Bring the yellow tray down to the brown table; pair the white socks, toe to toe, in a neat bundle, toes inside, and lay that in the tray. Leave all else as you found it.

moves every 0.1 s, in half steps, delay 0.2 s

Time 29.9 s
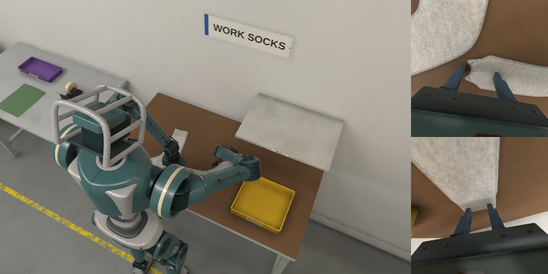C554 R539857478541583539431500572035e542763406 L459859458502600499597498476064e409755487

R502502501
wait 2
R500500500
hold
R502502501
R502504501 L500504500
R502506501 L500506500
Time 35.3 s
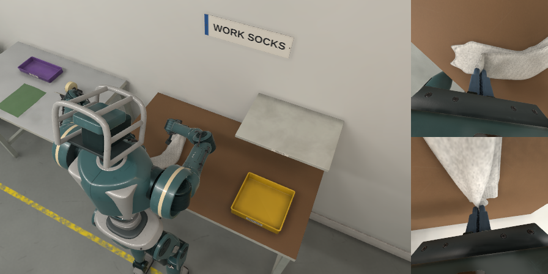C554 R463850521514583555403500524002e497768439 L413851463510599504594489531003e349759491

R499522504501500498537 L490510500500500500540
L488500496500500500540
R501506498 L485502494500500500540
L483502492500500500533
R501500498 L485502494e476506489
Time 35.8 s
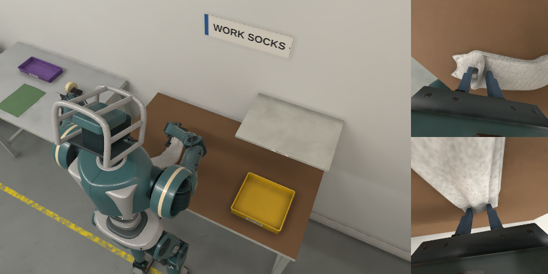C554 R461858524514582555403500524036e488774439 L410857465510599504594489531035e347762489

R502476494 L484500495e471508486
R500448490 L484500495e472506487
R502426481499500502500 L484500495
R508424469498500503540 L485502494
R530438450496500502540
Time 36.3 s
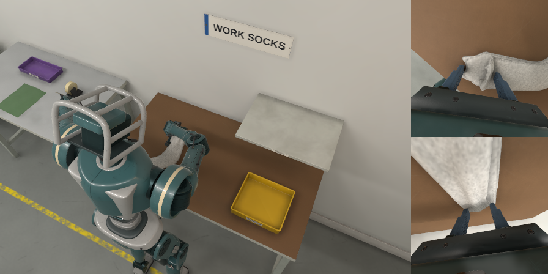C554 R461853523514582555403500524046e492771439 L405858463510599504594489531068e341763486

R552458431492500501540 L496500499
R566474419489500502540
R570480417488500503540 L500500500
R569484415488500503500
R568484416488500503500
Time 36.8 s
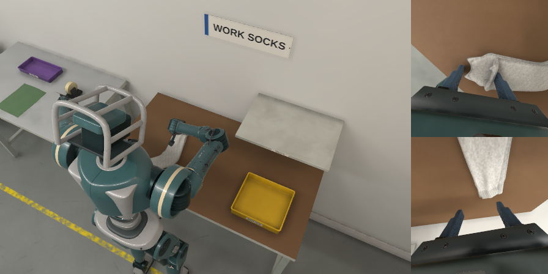C554 R471839508513585551403500524079e514758435 L403858462510599504594489531068e339763485

R569484415488500503500
R571484416488500503500
R571484416486500502500
R569484415486500502500
R568484416488500503500
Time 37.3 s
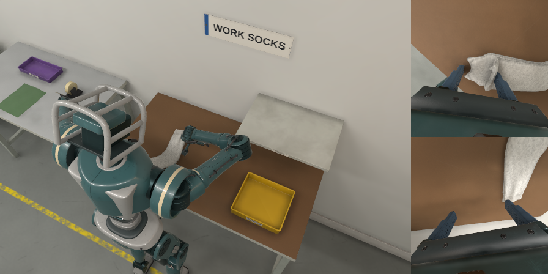C554 R488834486510590542403499524110e534750420 L403858462510599504594489531068e339763485

R565484421489500502500
R541490448
hold
hold
hold
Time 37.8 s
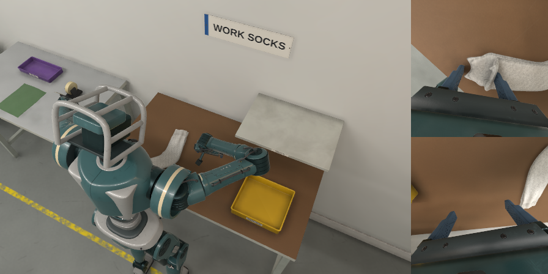C554 R504830466508594533403500524110e547744401 L403858462510599504594489531068e339763485

R501500498499500502500
hold
R502500501 L500502500
L500504500
L502506501
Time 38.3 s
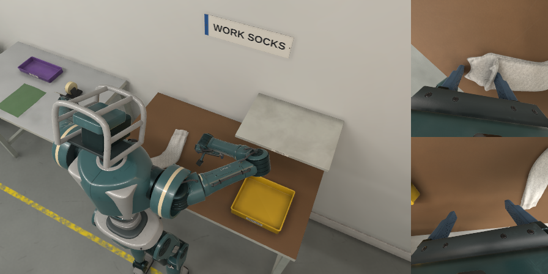C554 R504830466508594533403499524110e547744401 L403858462510599504594489531068e339763485

L502506501
L500506500
L500506500
hold
L502506501498500499460
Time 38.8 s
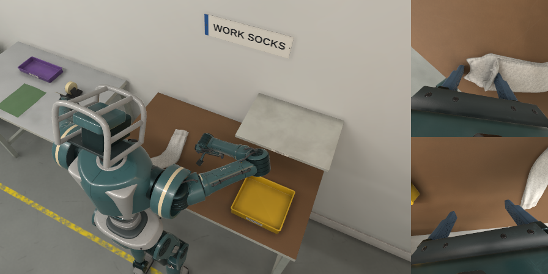C554 R504830466508594533403499524110e547744401 L404859462510599504594489531068e340764486

L506506502500500497460
L516504505501500496460
L522504507502500497460
L518504506501500498460
L515502506501500498465
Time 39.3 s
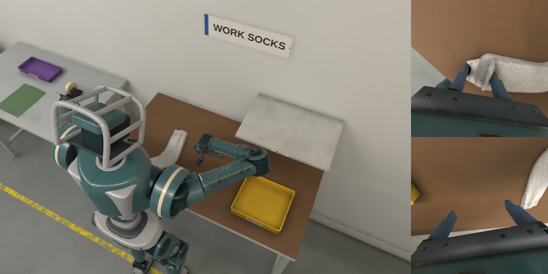C554 R504830466508594533403499524110e547744401 L404859463510599503594490531045e341764486

L517502508
L514502505
L514504505
L514504505
L514504505
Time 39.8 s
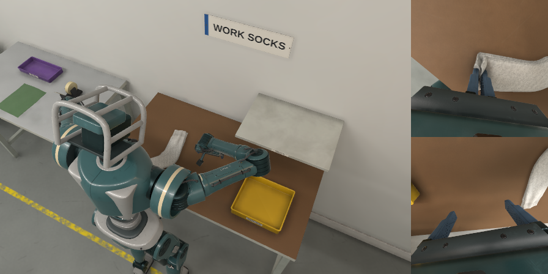C554 R504830466508594533403499524110e547744401 L409859464511599504594489531005e344765487

hold
hold
hold
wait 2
L515462506499492502500
L532424511498484503500
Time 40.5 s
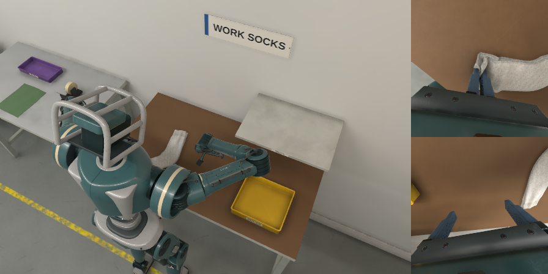C554 R504830466508594533403499524110e547744401 L411859465511599504594489531005e346765488

L545410516496478505500
L554416518498476506500
L568426523498472506500
L580440530495468506500
L588452536495466506500e580480520
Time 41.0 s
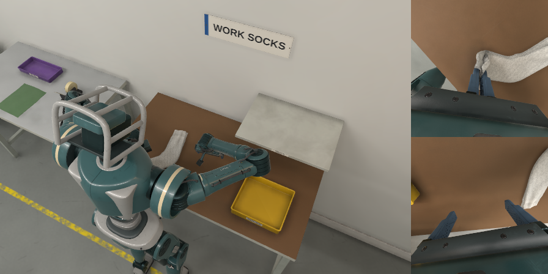C554 R504830466508594533403499524110e547744401 L420843468507600503589492544005e351759492

L587462541495464506500e579484515
L576478549496462505500e567490508
L559494557495462504500
L545512566494462505500
L534528571494462505500
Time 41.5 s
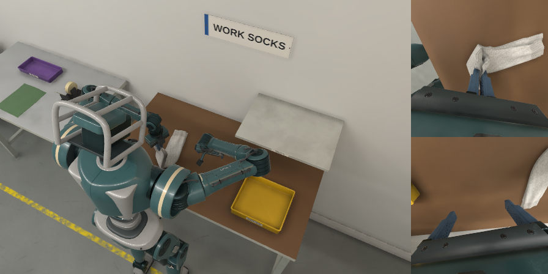C554 R504830466508594533403499524110e547744401 L441831478501600500572499570005e371755496

L527542570495466504500
L523550565496470502500
L519556554497476500500
L515560544499482502500
L512562537499486502500
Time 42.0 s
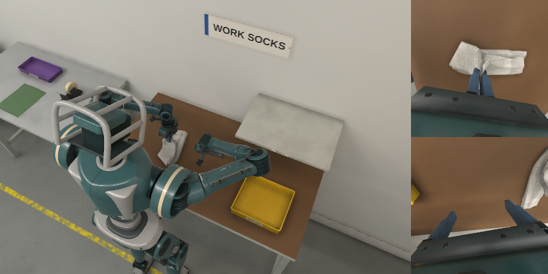C554 R504830466508594533403499524110e547744401 L451839495497600494546507588005e381760494

L512558534497486500523
L509542524
L505524514500496500500
hold
L500500503
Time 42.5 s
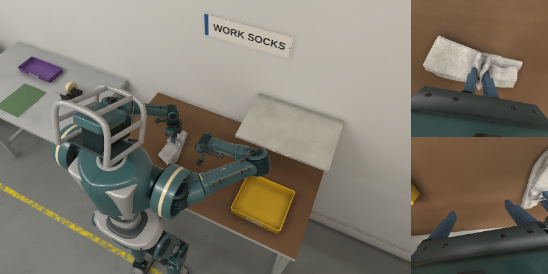C554 R504830466508594533403499524110e547744401 L454853505497600491534510594020e389769491

L502478501
L500456500e486470512
L493444480506498499500e467460518
L482448454511498496528e453462520
L473462427515500494500
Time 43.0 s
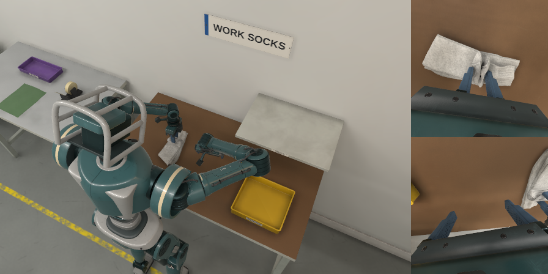C554 R504830466508594533403499524110e547744401 L454850506497600491534509594028e389767491

L467476410518500493500
L465484401519500494500
L468486406518500496500
L480492440510500497500
L492498477
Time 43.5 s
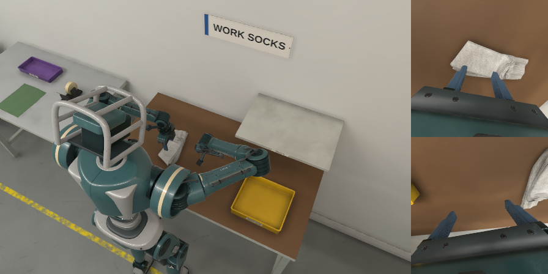C554 R504830466508594533403499524110e547744401 L447841487502600506533494594056e376761495

L498500499500500500500
hold
L500500500
hold
L500504500
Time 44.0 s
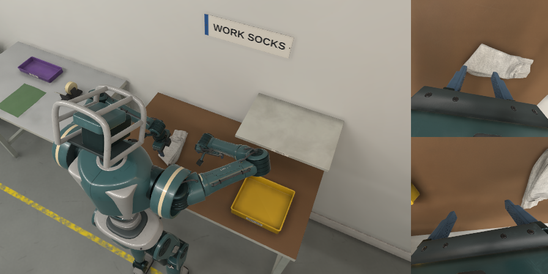C554 R504830466508594533403499524110e547744401 L445839479504599511533489594056e375761495

L500526497
L499548492
L497560488
L498558489
L497560490
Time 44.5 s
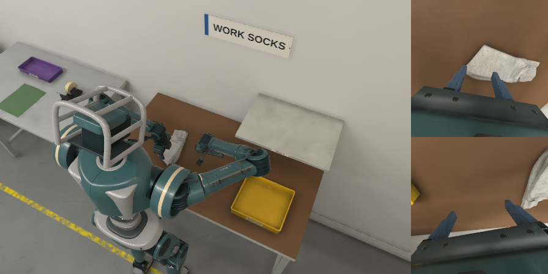C554 R504830466508594533403499524110e547744401 L444846478503599510533489594056e375764494

L497556490
L498538493
L500518497
L500508500
L500506500
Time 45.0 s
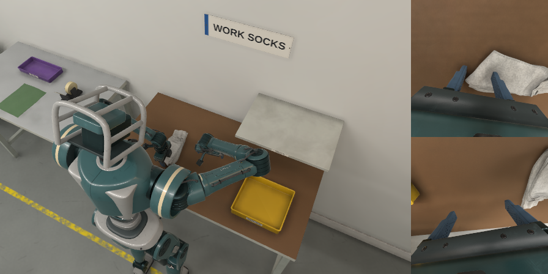C554 R504830466508594533403499524110e547744401 L444859476504599511533489594056e377772491

L500506500
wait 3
L500506503499500502460
L503506510499500502460
L505504514500500500460
L505504514500500500460
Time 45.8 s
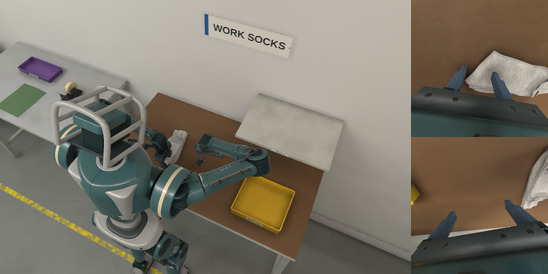C554 R504830466508594533403499524110e547744401 L444859476503599510533489594056e377772491

L503506512497500500490
L503506512497500500490
L503506512499500502490
L505504516500500500490
L502504511499500502492
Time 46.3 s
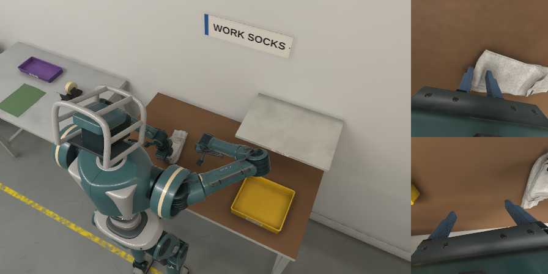C554 R504830466508594533403499524110e547744401 L445859480504599511533489594025e378772491

L500504507500500500492
L499506504500500500495
L498506503
hold
hold
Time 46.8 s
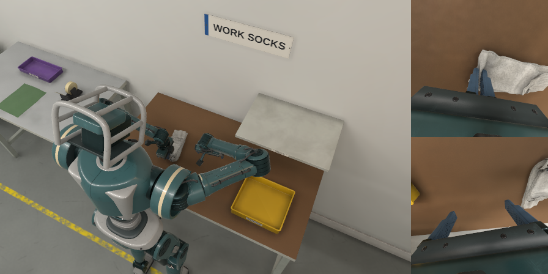C554 R504830466508594533403499524110e547744401 L446859482504599511533488594006e378771491

L501468516499500502500
L507432530496500502500
L515416544
L518424549496498502500
L521442566495498504500
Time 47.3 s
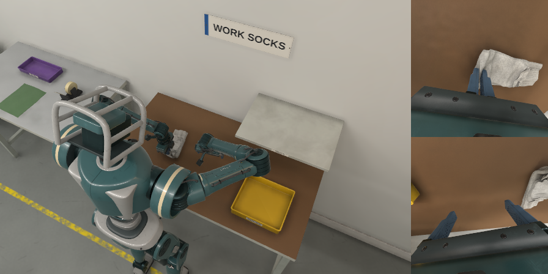C554 R504830466508594533403499524110e547744401 L447850486503600509533490594006e377768493

L527464578492500504500
L529486587493500502500e537488500
L531504586493498502500e544496495
L526522575494498501500
L521538561
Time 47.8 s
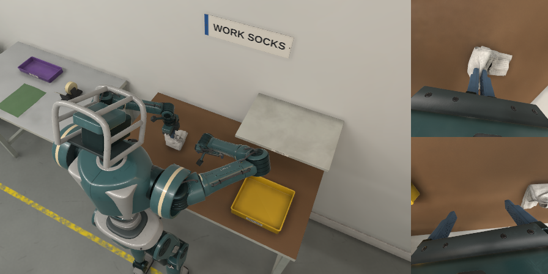C554 R504830466508594533403499524110e547744401 L454840505501600504532496595006e381761494

L517552550497500500500
L514556541497500500524
L511546528
L508530519
L503514510
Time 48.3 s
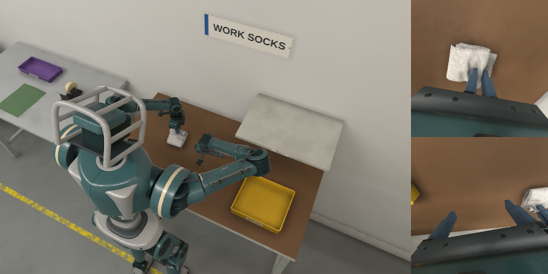C554 R504830466508594533403499524110e547744401 L459851519500600500532500595015e394767490

L500502503
L500482500
L494460498
L463448492
R495500504 L430446487e408460533
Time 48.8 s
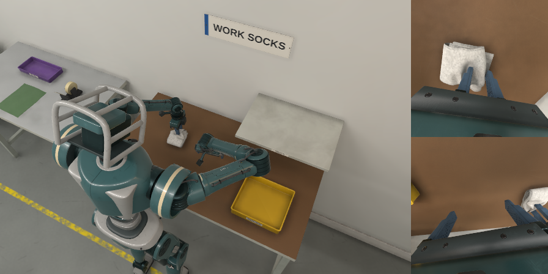C554 R504830466508594533403499524110e547744401 L459851521500600500532500595030e397769489

R468504526 L406454482e390460527
R440508553 L396458479
R425512566 L391462478
R424512568 L391462478
R426512565 L394462478
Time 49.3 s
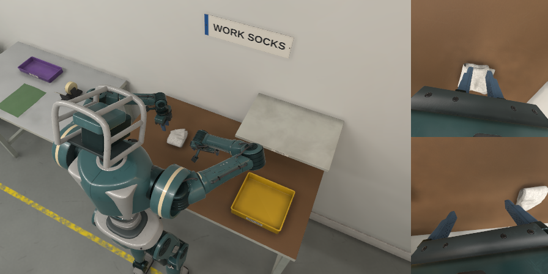C554 R496831473508594533403500524110e544745408 L439838517500600501532499595030e374760495

R425512566 L392462477
R425510566 L392462477e396468469
R425510566 L391462478e403468462
R426510565 L394462478
R426512565 L400464480
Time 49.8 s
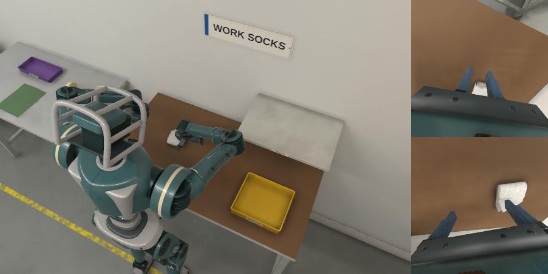C554 R477835491508594532403500524110e527751428 L411827511501600501532499595030e345752490

R426512565501500498500 L437478487
R430512560 L476492495
R456506539
R486502515 L501502498499500502500
L501500498
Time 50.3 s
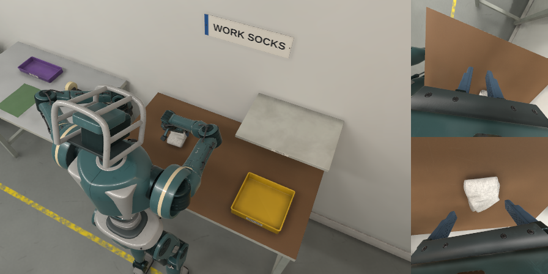C554 R458838508509594533403501524110e504757440 L395821508500600500532499595030e327748481

R503500500502500501500
hold
R500506500
R501528506
R500552513
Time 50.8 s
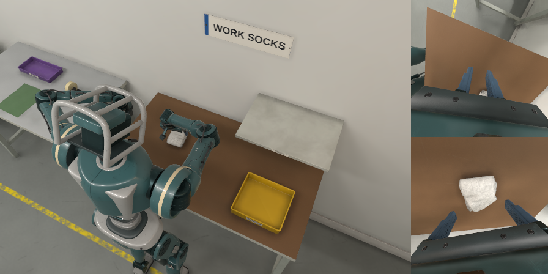C554 R458838508508594533403500525110e502758441 L395821508500600500532500595030e327748481

R499566514
R499566514
R500566513
R502564511
R501542508
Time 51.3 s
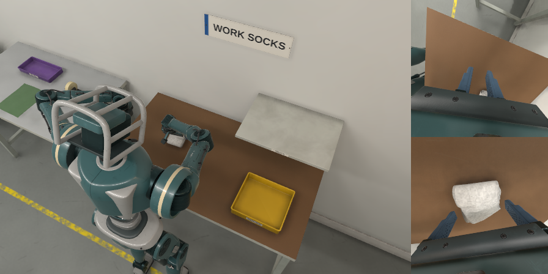C554 R457852512508594533403500524110e496766440 L395821508500600500532500595030e327748481

R499518504
R500506503
R500506500
R502508501
hold
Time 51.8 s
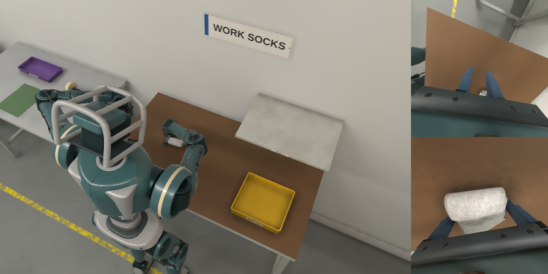C554 R458859513508594533403500524110e489772439 L395821508500600500532500595030e327748481

hold
hold
R502506501500500503460
R502506501500500503460
R502506501500500503460
R496506502500500503460
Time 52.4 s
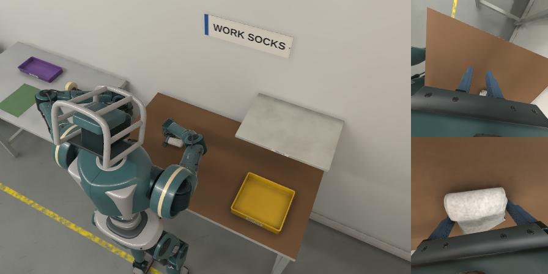C554 R458859513509594533403501525110e489772439 L395821508500600500532500595030e327748481

R496506502500500503490
R494506501500500503490
R497506500500500503490
R497506500500498503490
R497506500500498503490
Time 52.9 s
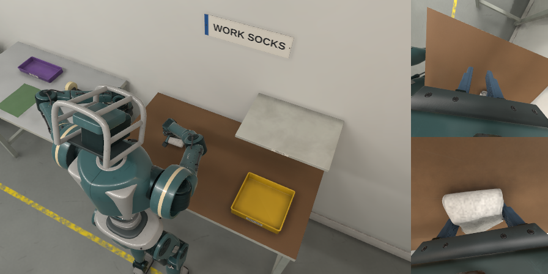C554 R458859513510594533403501525080e489772439 L395821508500600500532500595030e327748481

R497506500500500503490
R497506500500500503490
R497506500500500503490
R494506501500500503490
R493506502500500503490
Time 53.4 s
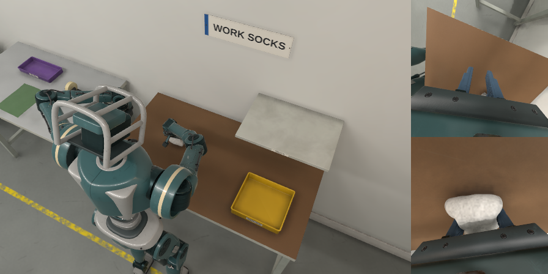C554 R458859513509594533403501525055e489772439 L395821508500600500532500595030e327748481

R493506502500498503490
R492506501500498503490
R492506501500500503490
R492506501500500503490
R494506501500500503490
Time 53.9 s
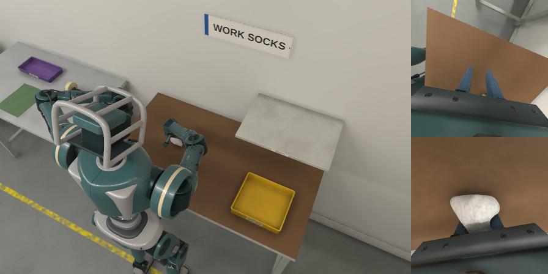C554 R459859513509594533403501525034e489772439 L395821508500600500532500595030e327748481

R494506501500500503490
R494506501500500503490
hold
hold
hold
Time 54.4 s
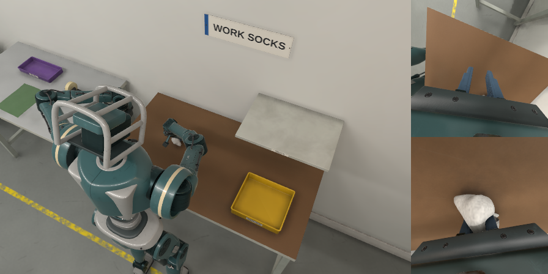C554 R459859513509594533403501525019e489772439 L395821508500600500532500595030e327748481

hold
R492506501500498503490
hold
R494506501500500503493
R494506501
R494506501500500503492
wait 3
R505462494
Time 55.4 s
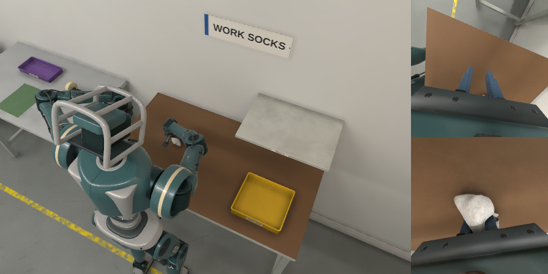C554 R458859513509594533403501525019e489772439 L395821508500600500532500595030e327748481

R514422485
R531404476500502500500 L500500500
R536412462500504500500
R550430447500510500500
R563450433500514500500
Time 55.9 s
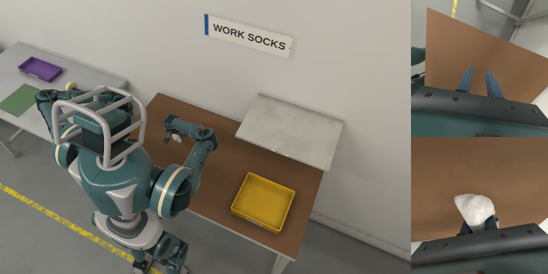C554 R462845509508594533403499525019e500763440 L395821508500600500532500595030e327748481

R572466421498516499500
R574476418498518499500
R574480415498520499500
R575482417500520500500
R578482416500520500500
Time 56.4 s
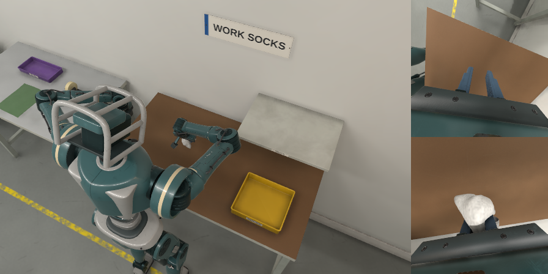C554 R478835490512594532407499537018e522752431 L395821508500600500532500595030e327748481

R577484418500520500500
R579488419498520499500
R582490421498518499500
R583494423498518499500
R584496425500518500500
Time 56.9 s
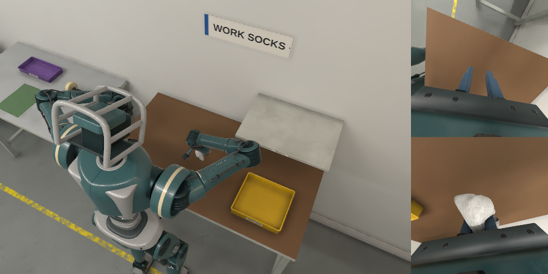C554 R498831468517594530414499552018e541747413 L395821508500600500532500595030e327748481

R585498427500518500500
R587500428498516499504e533486400
R589504432498516499500e524490398
R591506433500516500500e517494395
R591508433500516500500
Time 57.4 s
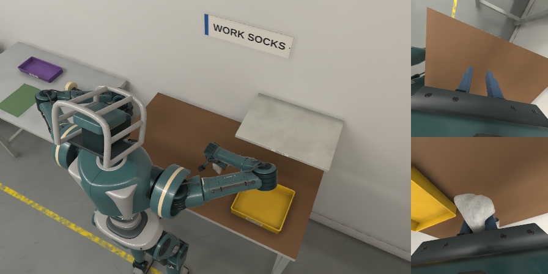C554 R520830449521594527422499563019e552745387 L395822508500600500532500595030e327748481

R589508435498516499500
R591508436498516499500
R592508434500516500500
R592508434500516500500
R592508434498516499500
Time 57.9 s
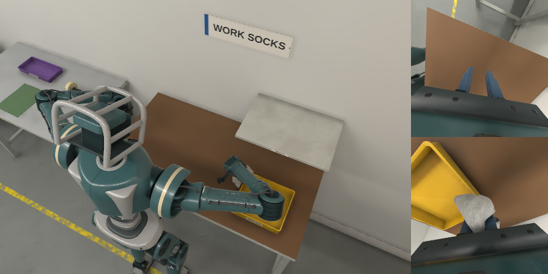C554 R543832432524594523432499573018e554744359 L395822508500600500532500595030e327748481

R591508436498516499500
R584508438500516500500
R554504461
R521500486
hold
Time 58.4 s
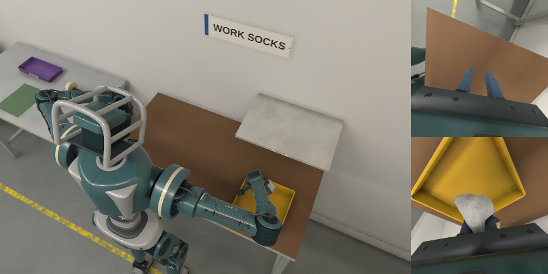C554 R566834415526594520442499581018e549745340 L395821508500600500532500595030e327748481

hold
hold
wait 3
R498506499
R498538496
R500572493
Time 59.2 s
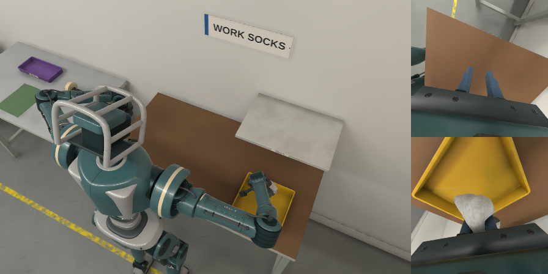C554 R566834415527594520442499581018e548745338 L395821508500600500532500595030e327748481

R499580494
R500570497
R498562499e508518533
R498554499e506524529
R498534499
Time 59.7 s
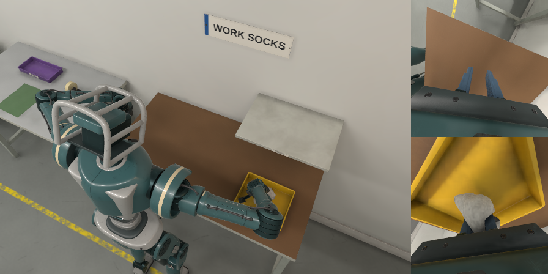C554 R566849414527594520442499581018e551747346 L395821508500600500532500595030e327748481

R502512501
hold
hold
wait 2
R500500500500500500540
R500494500500500500540
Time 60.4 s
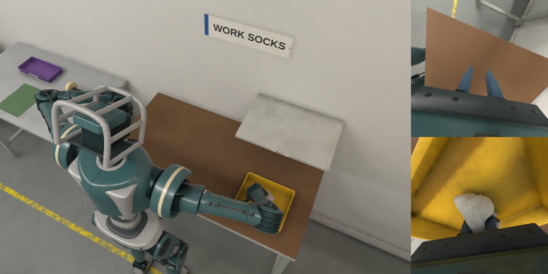C554 R566857413527594520442499581018e552750351 L395821508500600500532500595030e327748481

R500462500500500500540
R501428498500500500540
R499412492500502500540
R492412484500500500540
R484414465
